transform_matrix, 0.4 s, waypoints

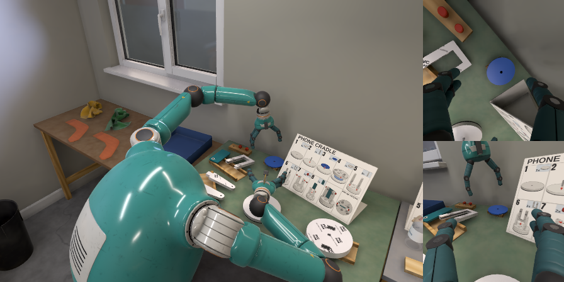R 527 29 99, 76 63 -12, 64 -77 1, 126, tips 0 -75 146, 12 74 147, -12 74 147. L 669 187 126, 18 -3 -98, 86 -47 17, 117, tips 0 68 145, 12 -66 147, -12 -67 146. Base. Camera -197 -643 855, 47 71 -52, 83 -56 -2
right matrix: 0.090 0.638 0.765 0.527 0.084 -0.770 0.633 0.029 0.992 0.007 -0.123 0.099; gripper: 0.126; thumb: 0.000 -0.075 0.146; index: 0.012 0.074 0.147; middle: -0.012 0.074 0.147
left matrix: 0.471 0.863 0.183 0.669 0.880 -0.475 -0.027 0.187 0.064 0.174 -0.983 0.126; gripper: 0.117; thumb: 0.000 0.068 0.145; index: 0.012 -0.066 0.147; middle: -0.012 -0.067 0.146
base: 0.000 0.000 0.000

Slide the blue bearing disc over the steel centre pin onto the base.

right matrix: 0.091 0.639 0.764 0.526 0.083 -0.769 0.633 0.029 0.992 0.006 -0.123 0.099
left matrix: 0.285 0.959 -0.001 0.700 0.959 -0.285 0.000 0.148 0.000 -0.001 -1.000 0.092; thumb: 0.000 0.069 0.146; index: 0.012 -0.067 0.147; middle: -0.012 -0.066 0.147
